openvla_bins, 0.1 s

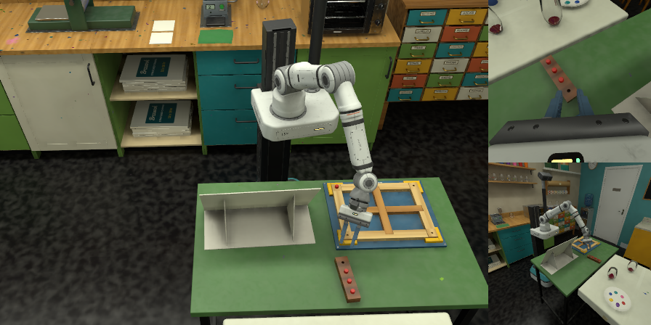R 364 279 1661, -26 96 12, -92 -28 29, 27. Base. Camera 1470, -1 -72 -70

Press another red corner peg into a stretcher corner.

127 141 120 128 127 127 64 128 128 128
